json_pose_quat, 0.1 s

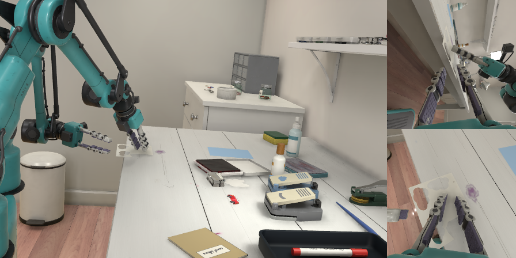R 481 428 22, 43 42 -80, 69 -72 0, 24. L 365 480 7, 79 -61 -12, 10 -7 99, 30. Camera 170 -955 394, 33 92 -21, 94 -32 10
{"right": {"position": [0.481, 0.428, 0.022], "rotation": [0.119, -0.880, -0.354, -0.295], "gripper": 0.024}, "left": {"position": [0.365, 0.480, 0.007], "rotation": [0.595, 0.672, 0.330, 0.292], "gripper": 0.030}}

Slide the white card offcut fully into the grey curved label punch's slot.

{"right": {"position": [0.481, 0.429, 0.019], "rotation": [0.120, -0.879, -0.356, -0.295]}, "left": {"rotation": [0.596, 0.672, 0.330, 0.292]}}
